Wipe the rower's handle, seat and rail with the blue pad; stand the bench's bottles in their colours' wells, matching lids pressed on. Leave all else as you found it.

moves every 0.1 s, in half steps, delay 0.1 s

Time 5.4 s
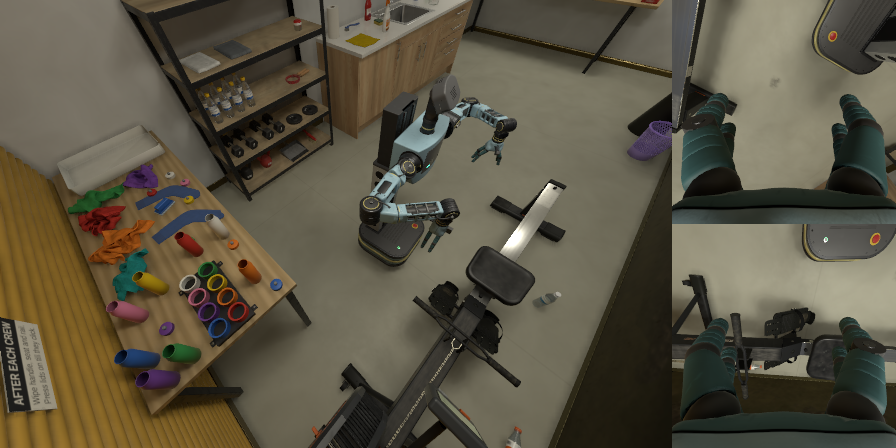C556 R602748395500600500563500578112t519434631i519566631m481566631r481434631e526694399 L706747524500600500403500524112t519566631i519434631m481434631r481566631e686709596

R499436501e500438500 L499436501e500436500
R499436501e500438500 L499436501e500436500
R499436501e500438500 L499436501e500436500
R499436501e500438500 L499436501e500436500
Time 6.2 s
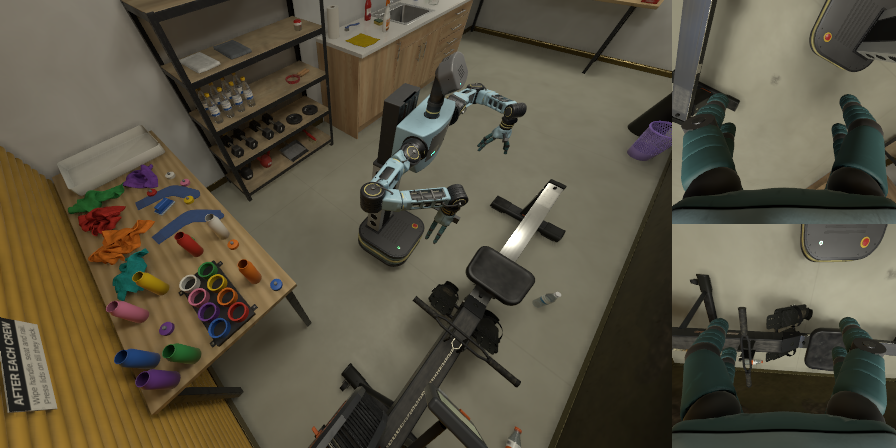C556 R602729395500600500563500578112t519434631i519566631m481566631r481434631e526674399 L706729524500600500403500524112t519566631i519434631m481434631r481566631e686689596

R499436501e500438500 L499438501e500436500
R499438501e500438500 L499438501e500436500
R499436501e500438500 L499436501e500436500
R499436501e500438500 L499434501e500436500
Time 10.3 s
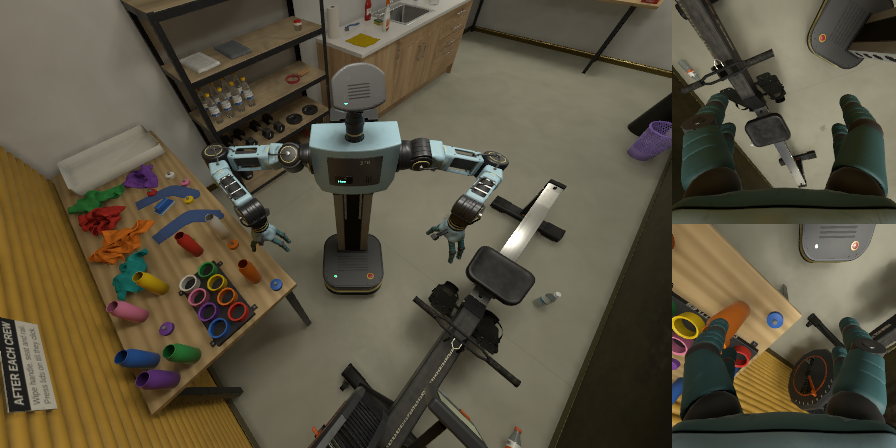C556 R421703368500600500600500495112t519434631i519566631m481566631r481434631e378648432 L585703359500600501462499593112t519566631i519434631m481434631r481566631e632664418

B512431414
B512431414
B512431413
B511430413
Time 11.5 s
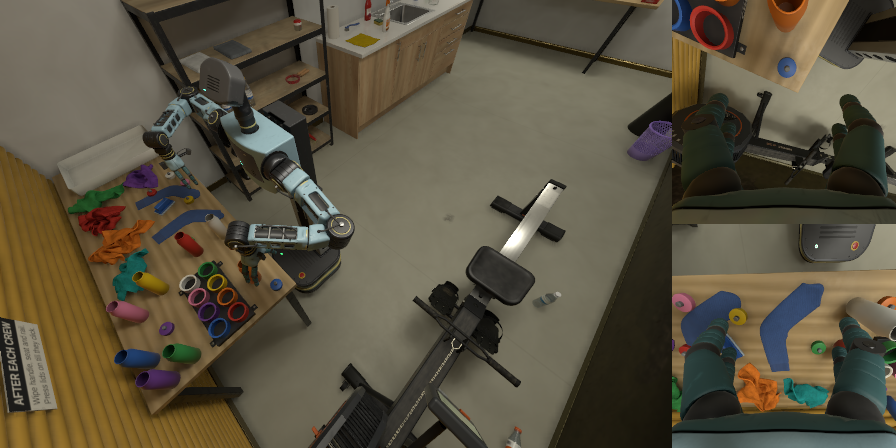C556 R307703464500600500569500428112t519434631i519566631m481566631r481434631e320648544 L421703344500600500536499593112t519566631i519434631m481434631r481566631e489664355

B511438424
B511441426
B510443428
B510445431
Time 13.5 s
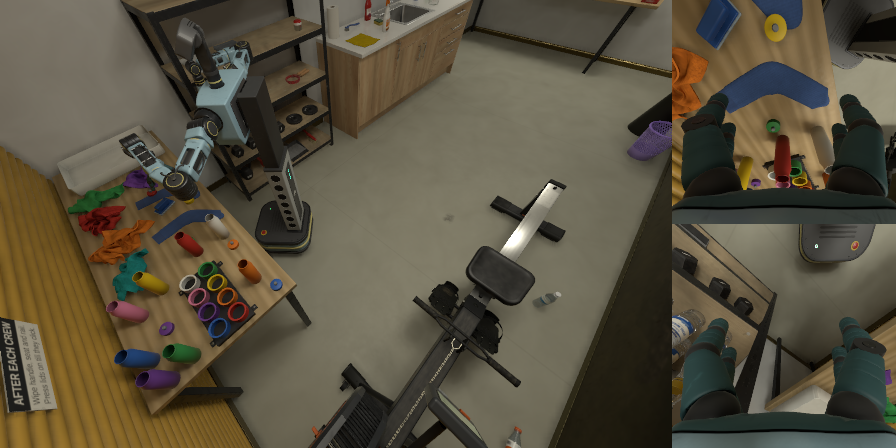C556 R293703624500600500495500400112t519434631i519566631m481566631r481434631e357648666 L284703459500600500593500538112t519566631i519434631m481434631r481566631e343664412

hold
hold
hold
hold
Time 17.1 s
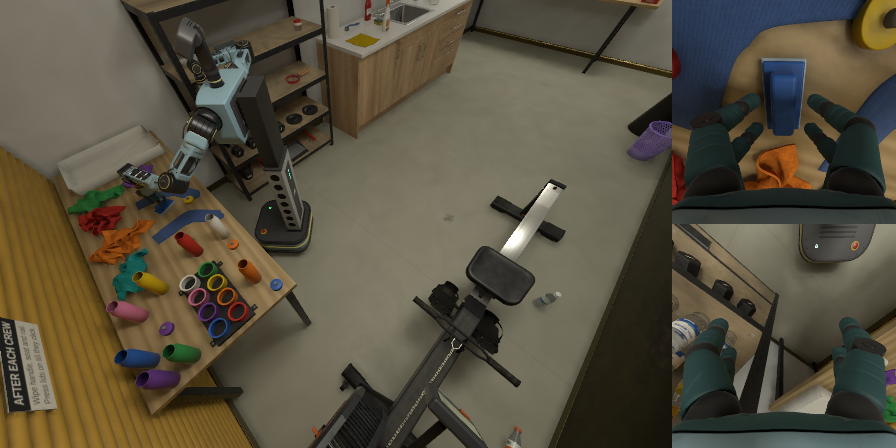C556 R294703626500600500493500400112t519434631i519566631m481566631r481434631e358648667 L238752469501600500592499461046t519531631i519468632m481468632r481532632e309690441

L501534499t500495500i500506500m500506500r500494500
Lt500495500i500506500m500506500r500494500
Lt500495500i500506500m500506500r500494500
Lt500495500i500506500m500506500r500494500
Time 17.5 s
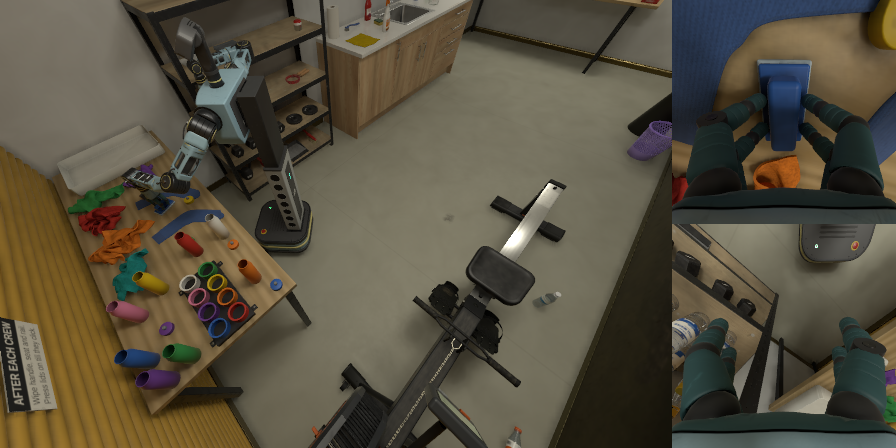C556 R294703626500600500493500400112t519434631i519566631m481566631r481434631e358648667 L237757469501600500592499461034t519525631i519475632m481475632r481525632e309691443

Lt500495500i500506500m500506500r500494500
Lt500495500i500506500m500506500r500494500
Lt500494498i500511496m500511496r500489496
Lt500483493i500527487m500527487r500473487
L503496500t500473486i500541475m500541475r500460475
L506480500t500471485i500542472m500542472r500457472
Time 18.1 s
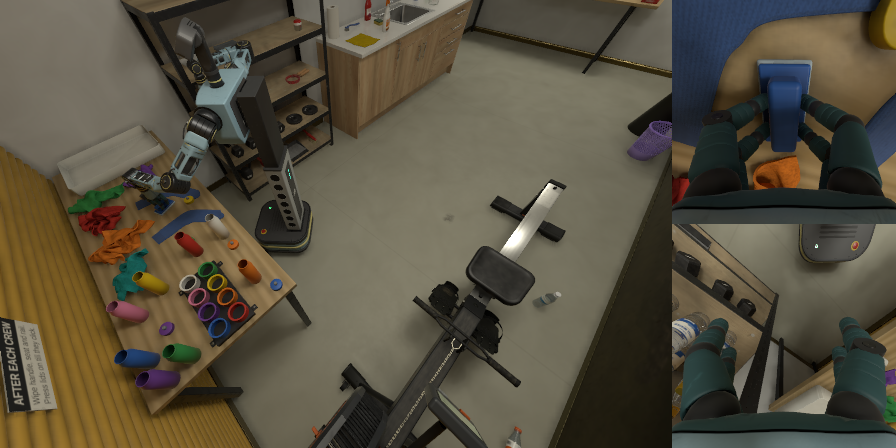C556 R294703626500600500493500400112t519434631i519566631m481566631r481434631e358648667 L237757468500600500592499461024t519520631i519480631m481480631r481520631e309691443

L510460499500498500500r500458473
L524436496500494500500t500473486
L541414493500490500500
L564400490500486500500
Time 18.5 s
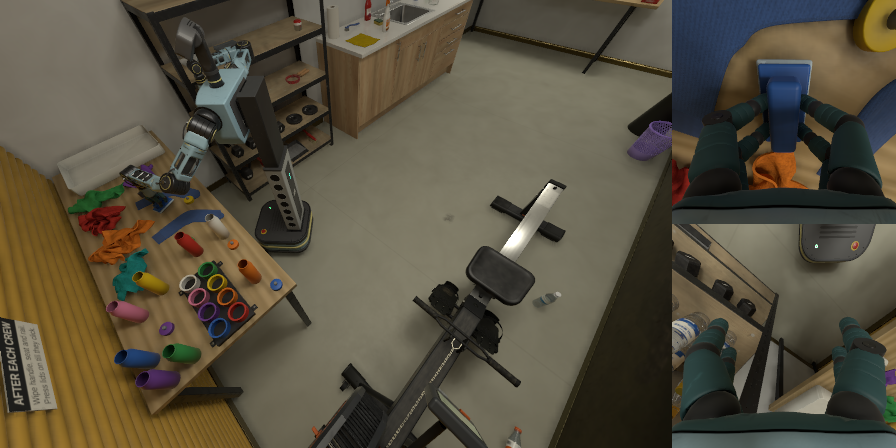C556 R294703626500600500493500400112t519434631i519566631m481566631r481434631e358648667 L239751468500600500593500463023t519519630i519480631m481480631r481519631e310690441

L581394487500484500500
L593392485501482499500
L599394485501480499500e557444430
L603394484500480497500
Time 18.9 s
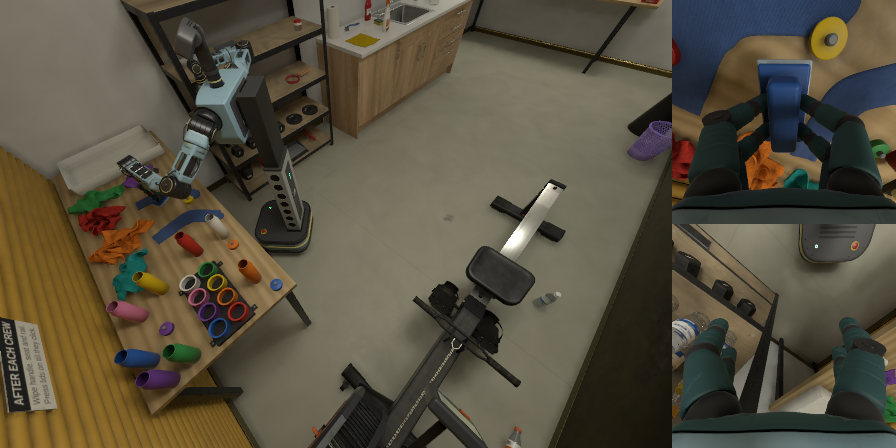C556 R294703626500600500493500400112t519434631i519566631m481566631r481434631e358648667 L249737467499600500595500470023t519519630i519480631m481480631r481519631e317685431

L606396484500478497500
L607398485500478497500
L606400484500478497500
L602406485500480497500
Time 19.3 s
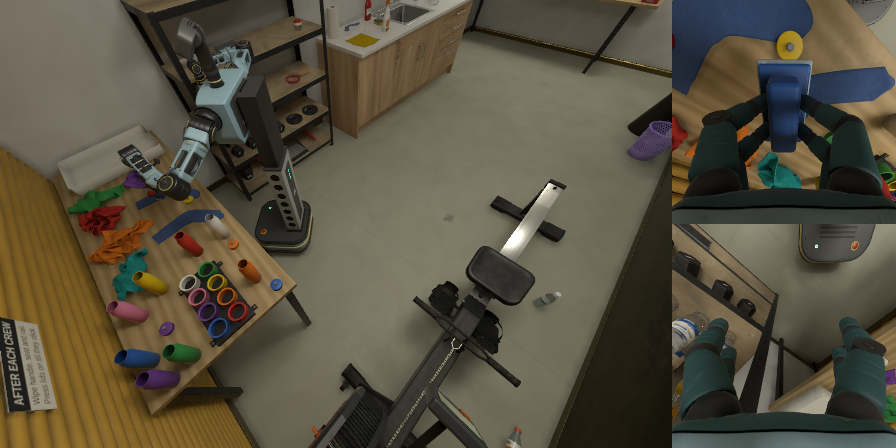C556 R294703626500600500493500400112t519434631i519566631m481566631r481434631e358648667 L267718464499600500598501483023t519519630i519480631m481480631r481519631e327674420

L592416487500482497500
L575432492500486497500
L557450494500490497500
L535470498
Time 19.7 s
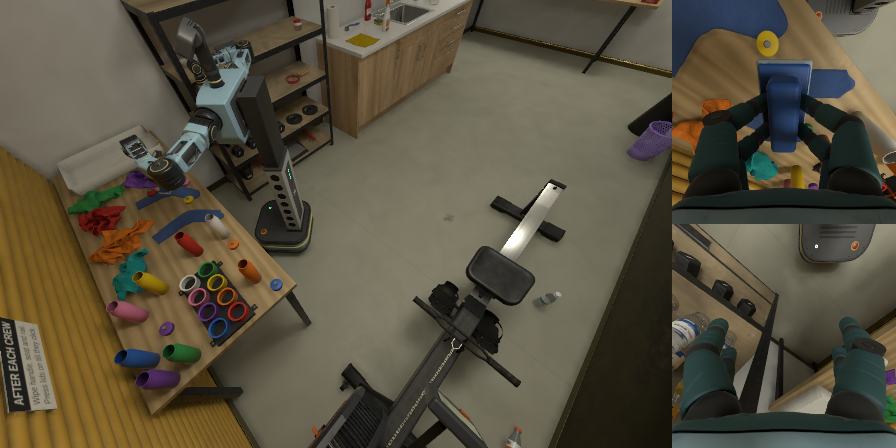C556 R294703626500600500493500400112t519434631i519566631m481566631r481434631e358648667 L279707462499600499600501491023t519519630i519480631m481480631r481519631e338649413

L518484498501496499500
hold
L504496499501498499500
hold
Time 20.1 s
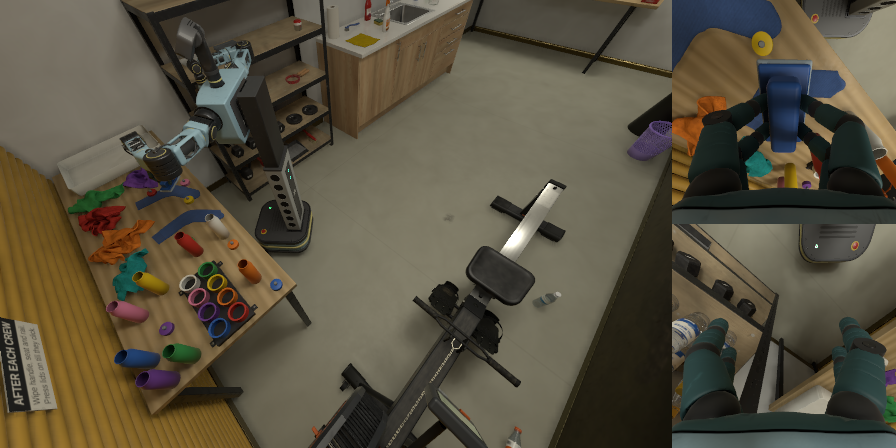C556 R294703626500600500493500400112t519434631i519566631m481566631r481434631e358648667 L283703462500600500600500494023t519519630i519480631m481480631r481519631e342638414

hold
hold
L503500500 B498502501
B495505503
B492508506
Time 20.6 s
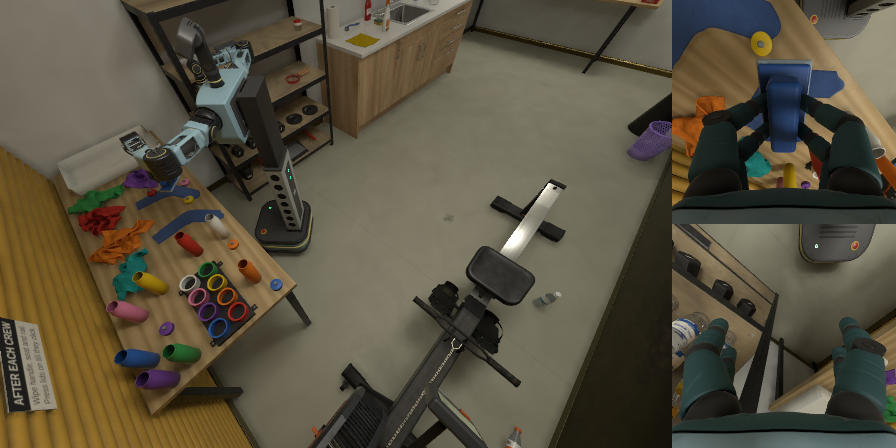C556 R294703626500600500494500400112t519434631i519566631m481566631r481434631e358648667 L284703461501600500600499494023t519519630i519480631m481480631r481519631e342638413

B488511508
B485515510
B482518512
B478521514
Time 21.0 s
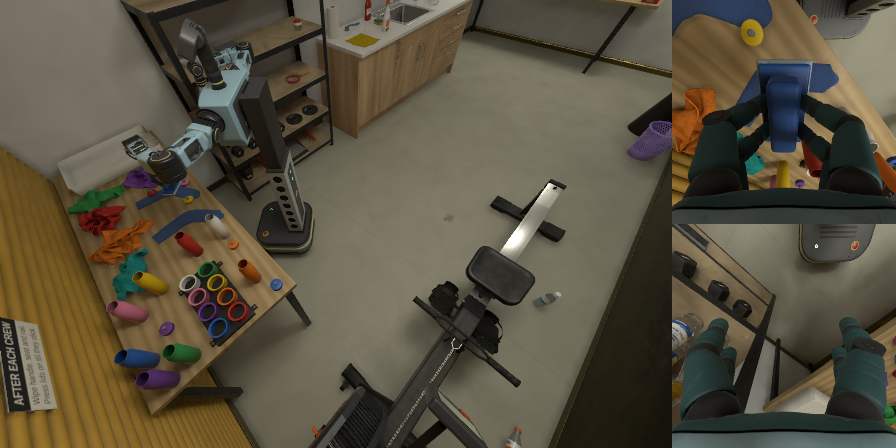C556 R296703620500600500495500400112t519434631i519566631m481566631r481434631e360648662 L289703456501600500600499496023t519519630i519480631m481480631r481519631e350638408

B475524516
B472527518
B469530521
B466532522
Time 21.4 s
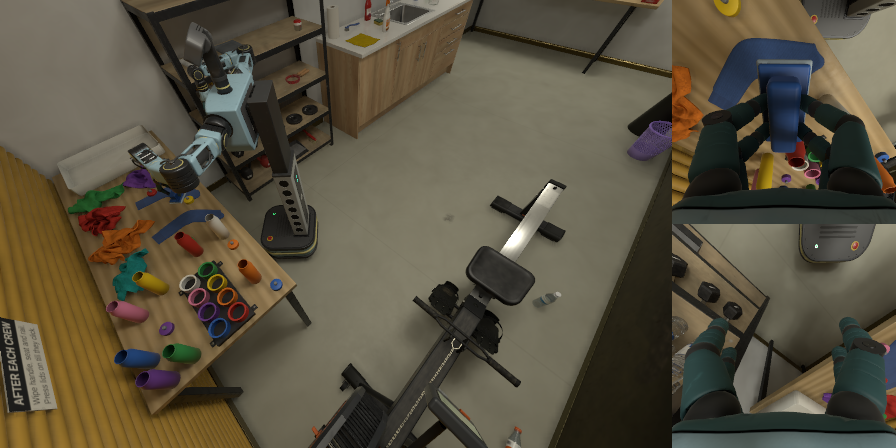C556 R303703605500600500501500400112t519434631i519566631m481566631r481434631e364648650 L304703440501600500600499502023t519519630i519480631m481480631r481519631e366638396

B464535524
B461537525
B458539527
B456541529
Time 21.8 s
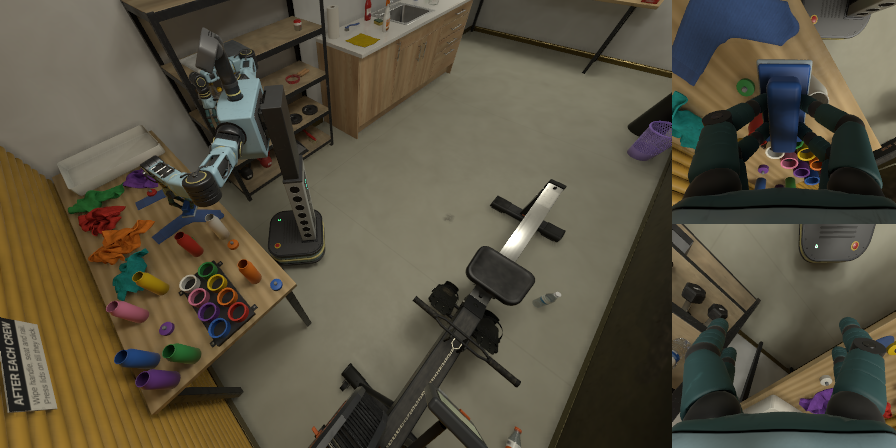C556 R313703583500600500508500400112t519434631i519566631m481566631r481434631e371648634 L326703419501600500600499509023t519519630i519480631m481480631r481519631e391638380

B454543530
B452545531
B451547532
B450548533
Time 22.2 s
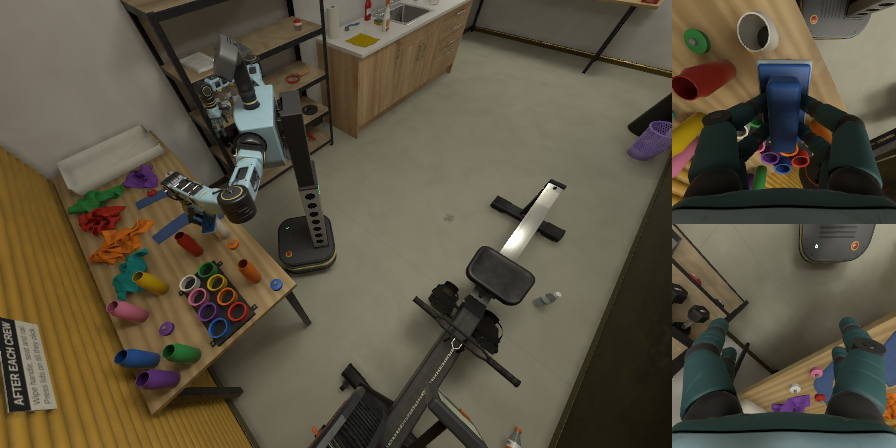C556 R328703559500600500517500401112t519434631i519566631m481566631r481434631e382648614 L356703396501600500598499518023t519519630i519480631m481480631r481519631e425638363

B448549534
L503498500 B446549534
B446550535
B446551535
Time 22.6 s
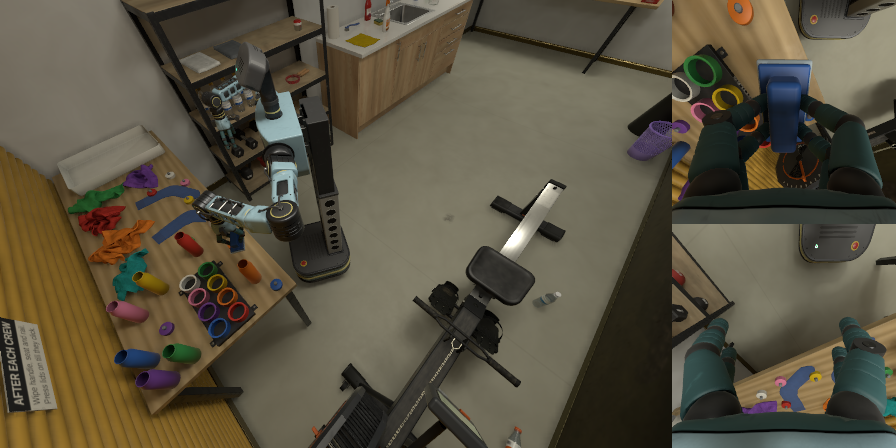C556 R348703532500600500527500404112t519434631i519566631m481566631r481434631e395648592 L393703373501600500596499528023t519519630i519480631m481480631r481519631e464638347

B445551536
B445551536
B445551535
B446551535
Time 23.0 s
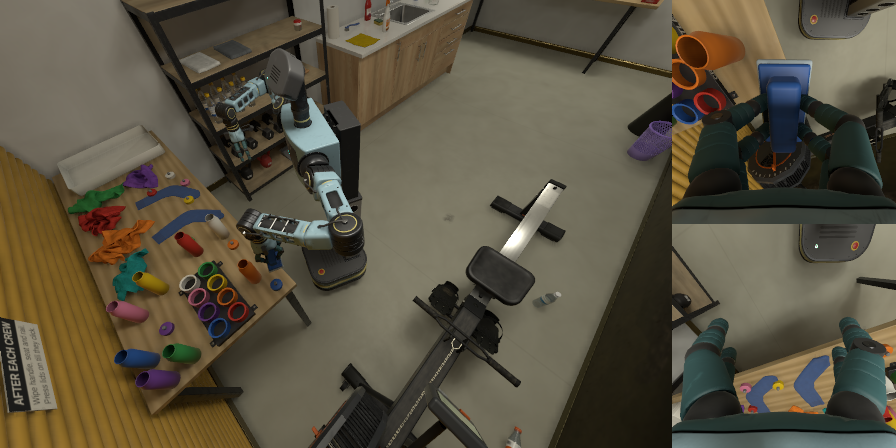C556 R369703509500600500536500407112t519434631i519566631m481566631r481434631e412648571 L428703355501600500593499537023t519519630i519480631m481480631r481519631e507638335

B446550535
B447549534
B448548533
B450547533
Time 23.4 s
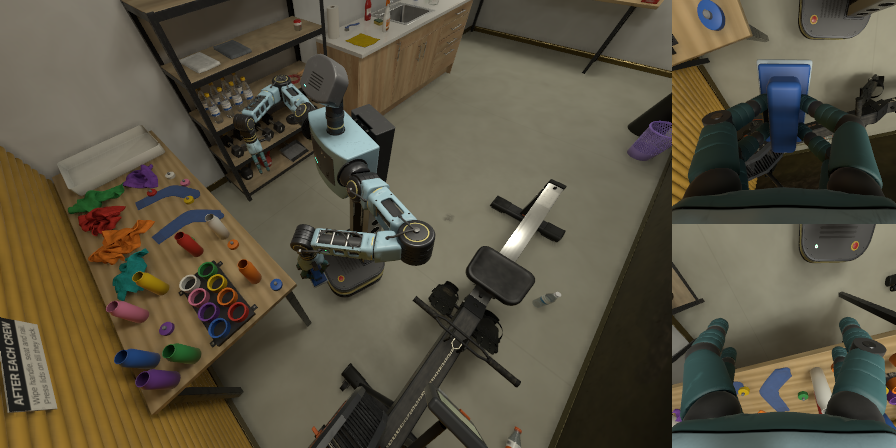C556 R398703483500600500547500412112t519434631i519566631m481566631r481434631e431648553 L476703338500600500588499547023t519519630i519480631m481480631r481519631e550638328

B451546532
B453545531
B455543530
B457541528
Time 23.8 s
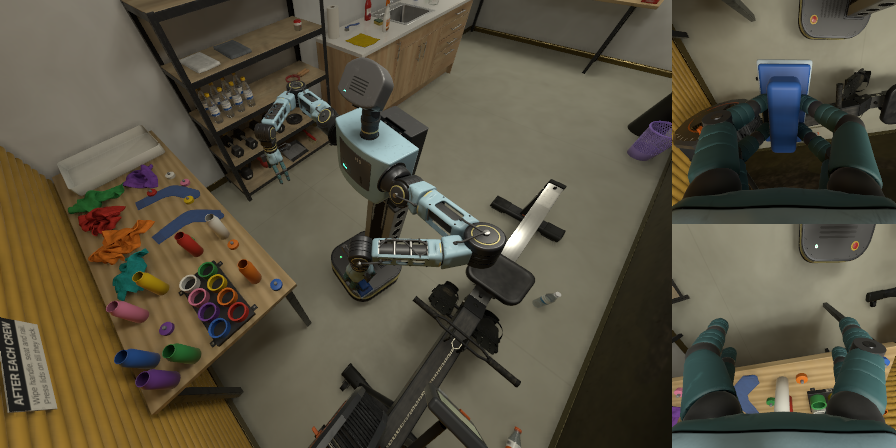C556 R421703467500600500554500416112t519434631i519566631m481566631r481434631e450648537 L510703329500600500584499555023t519519630i519480631m481480631r481519631e591638325

B459539526
Lt500474487i500542472m500542472 B461537525
B464534524
B467531522
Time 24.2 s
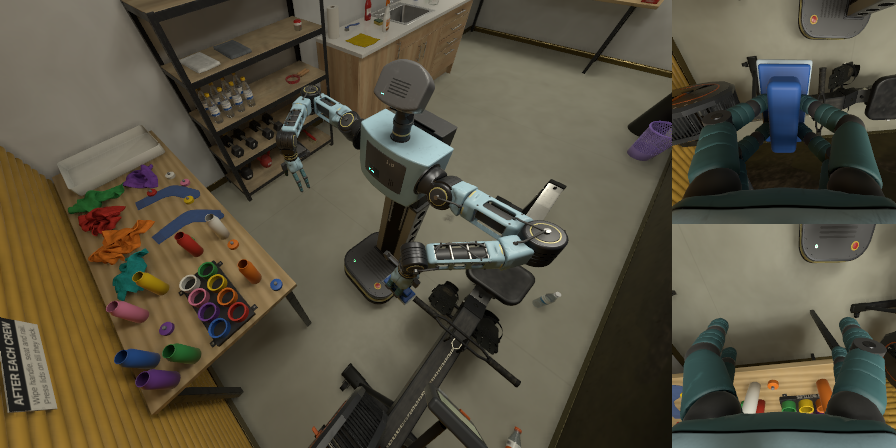C556 R447703452500600500562500421112t519434631i519566631m481566631r481434631e467648526 L549703322500600500578499562023t519519630i519480631m481480631r481519631e625638326

B470529520
B472527518
B475524516
B479520514
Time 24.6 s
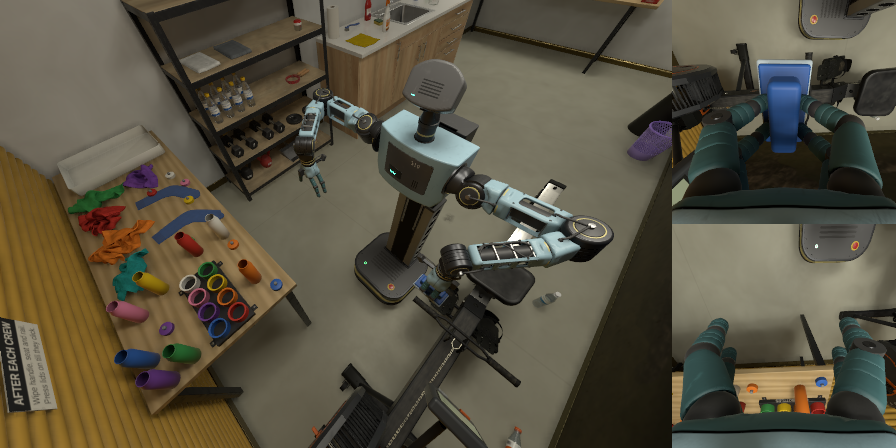C556 R465703443500600500567500425112t519434631i519566631m481566631r481434631e481648518 L575703320500600500574499567023t519519630i519480631m481480631r481519631e650638329

B483517512
B486514509
B489511507
B492507505
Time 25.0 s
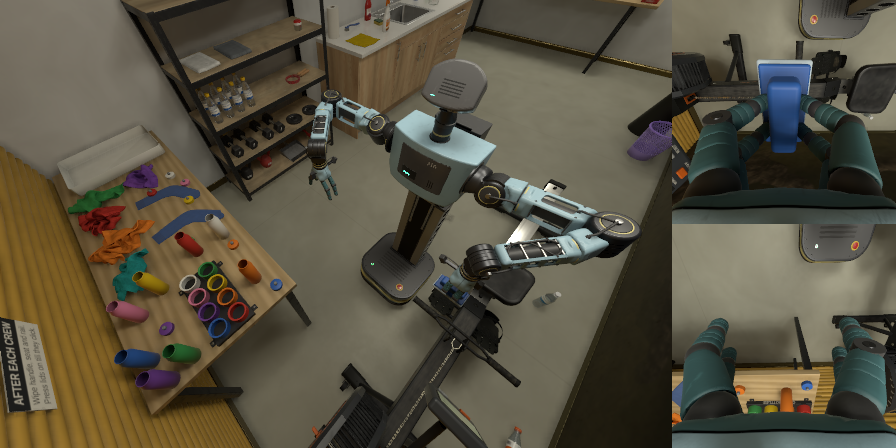C556 R477703438500600500569500428112t519434631i519566631m481566631r481434631e489648514 L591703320500600500571500570023t519519630i519480631m481480631r481519631e665638331

B496504503
hold
hold
hold
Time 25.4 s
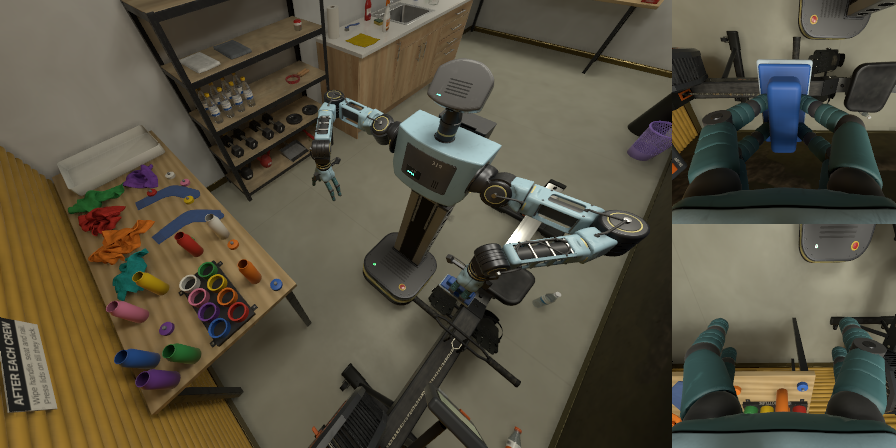C556 R480703437500600500570500429112t519434631i519566631m481566631r481434631e491648513 L595703320500600500571500571023t519519630i519480631m481480631r481519631e669638332

hold
hold
hold
R501502501 L501502501
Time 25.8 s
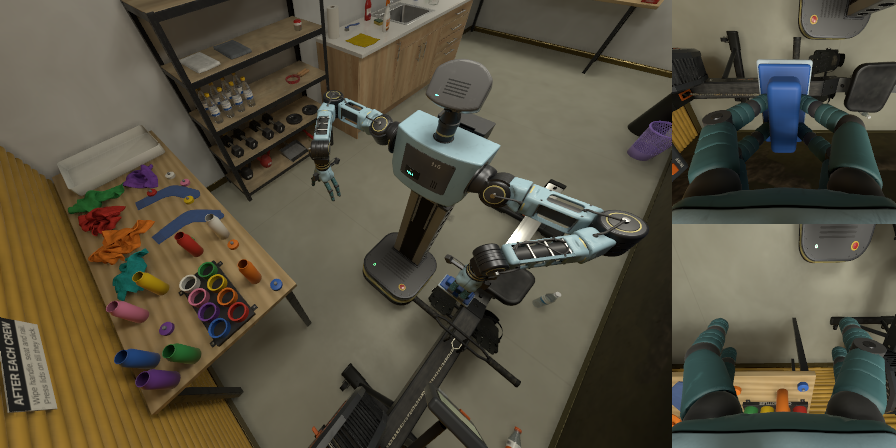C556 R479703437500600500570500429112t519434631i519566631m481566631r481434631e491648513 L594703320501600500571499571023t519519630i519480631m481480631r481519631e669638332

R500512500e499512499 L501510501e499514499
R500522500e499524499 L501522501e500524500
R501534501e500536500 L501532501e500536500
R503542503e500546500 L501542501e500546500
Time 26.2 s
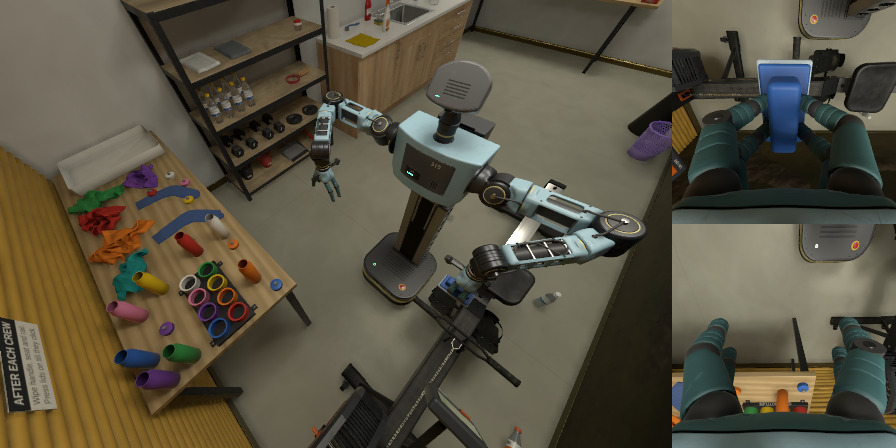C556 R479705437500600500570500429112t519434631i519566631m481566631r481434631e491649513 L595705320500600500571499571023t519519630i519480631m481480631r481519631e669639332

R503552503e500554500 L501552501e500554500
R501564501e500560500 L501564501e499560499
R501570501e499562499 L501570501e499564499
R501570501e499562499 L501568501e499566499
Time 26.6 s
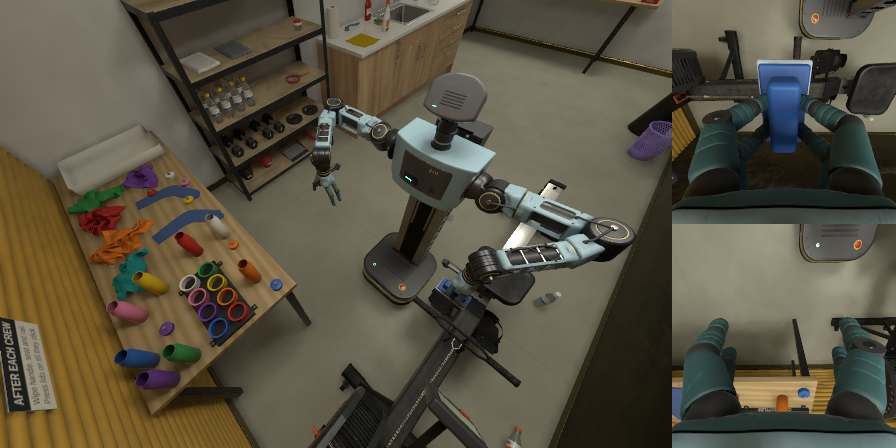C556 R479712437500600500570500429112t519434631i519566631m481566631r481434631e491657513 L595713320500600500571499571023t519519630i519480631m481480631r481519631e669647331

R501568501e500562500 L501566501e500564500
R501562501e500562500 L501562501e500564500
R501560501e500564500 L501560501e500564500
R501560501e500564500 L501560501e500564500
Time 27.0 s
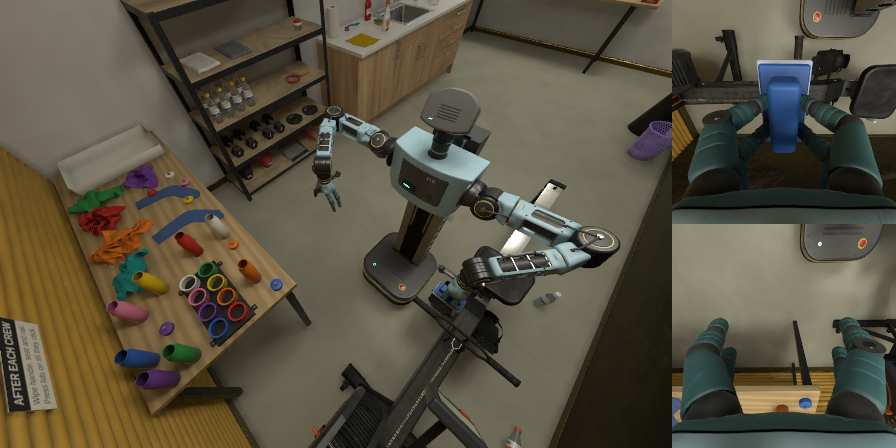C556 R479722437500600500570500429112t519434631i519566631m481566631r481434631e491667513 L595722320500600500571499571023t519519630i519480631m481480631r481519631e669657331

R501564501e500564500 L501562501e500564500
R501564501e500564500 L501564501e500564500
R501564501e500564500 L501564501e500564500
R501562501e500564500 L501562501e500564500
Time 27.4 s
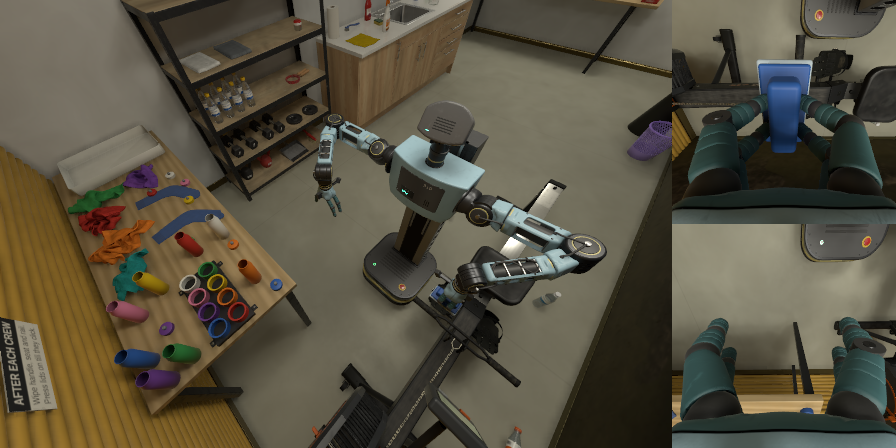C556 R479734437500600500570500429112t519434631i519566631m481566631r481434631e491677513 L595734320500600500571499571023t519519630i519480631m481480631r481519631e669667331

R501562501e500564500 L501560501e500564500
R501562501e500564500 L501560501e500564500
R501560501e500564500 L501560501e500564500
R501560501e500564500 L501560501e500564500
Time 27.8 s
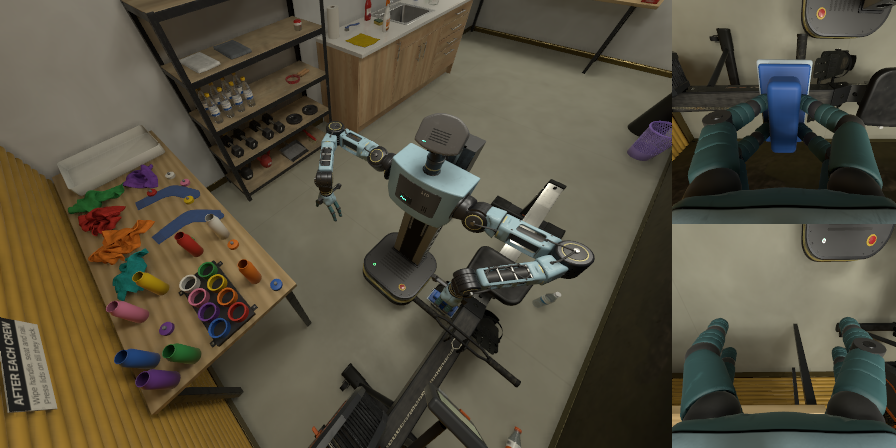C556 R479742437500600500570500429112t519434631i519566631m481566631r481434631e491687513 L595743320500600500571499571023t519519630i519480631m481480631r481519631e669677331

R501562501e500564500 L501562501e500564500
R501562501e500564500 L501562501e500564500
R501562501e500564500 L501562501e500564500
R501562501e500564500 L501562501e500564500
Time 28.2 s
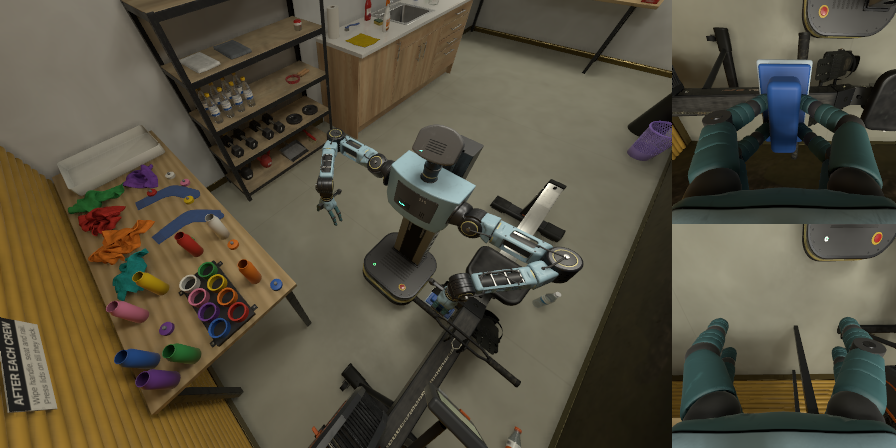C556 R479753437500600500570500429112t519434631i519566631m481566631r481434631e491697513 L595754320500600500571499571023t519519630i519480631m481480631r481519631e669687331

R501562501e500564500 L501560501e500564500
R501560501e500564500 L501560501e500564500
R501560501e500564500 L501558501e500564500
R501554501e500564500 L501554501e501562501
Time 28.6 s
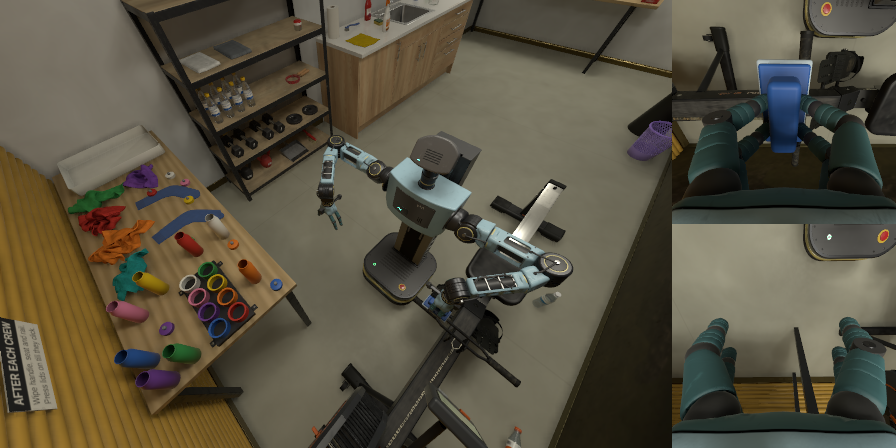C556 R479763437500600500570500429112t519434631i519566631m481566631r481434631e491707513 L595764320500600500571499571023t519519630i519480631m481480631r481519631e669697331

R501546501e500558500 L501546501e501556501
R501536501e500546500 L501534501e501544501
R500524503e500530500 L501522501e500530500
L501512501
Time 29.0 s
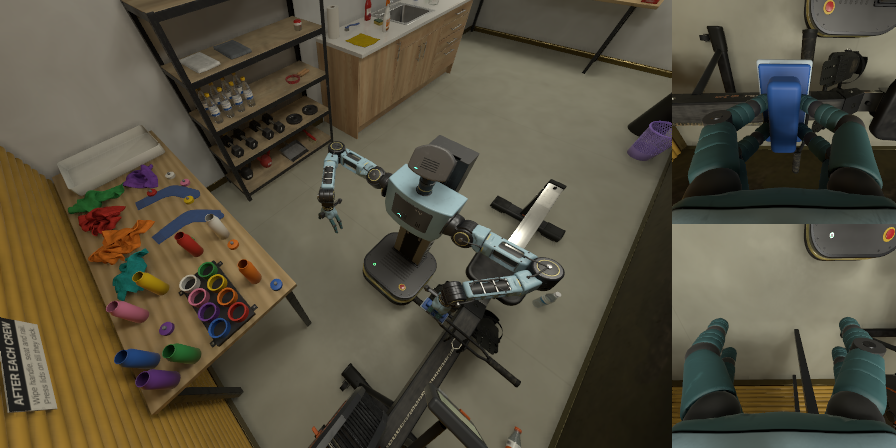C556 R479771437500600500570500429112t519434631i519566631m481566631r481434631e491716513 L595771320500600500571499571023t519519630i519480631m481480631r481519631e669706332

hold
hold
hold
hold
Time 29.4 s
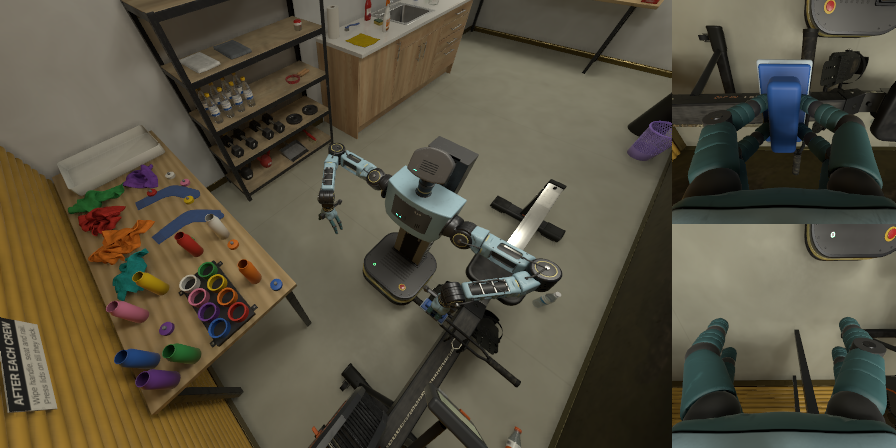C556 R479773437500600500570500429112t519434631i519566631m481566631r481434631e491718513 L595773320500600500571499571023t519519630i519480631m481480631r481519631e669708332

L506514506
L513532510
L521554515
L527574521
L534592525
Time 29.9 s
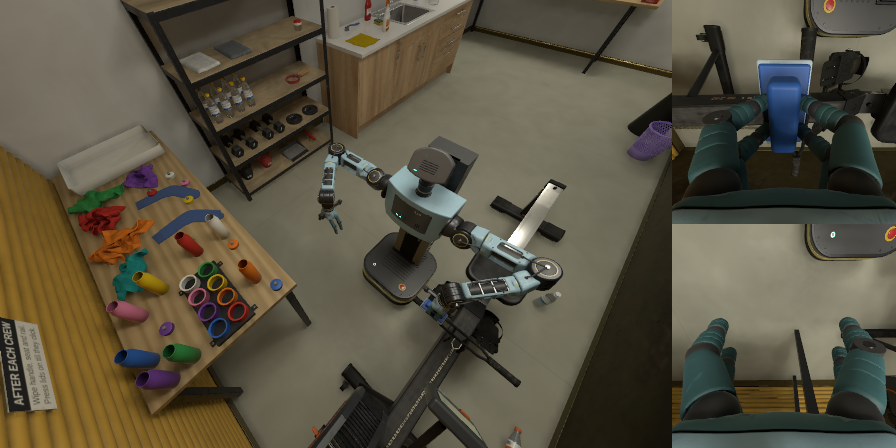C556 R479773437500600500570500429112t519434631i519566631m481566631r481434631e491718513 L596777321501600500571499571023t519519630i519480631m481480631r481519631e670706332

L537604528
L540612531t500474488i500542471m500542471
L540612531500502500500
L536606529
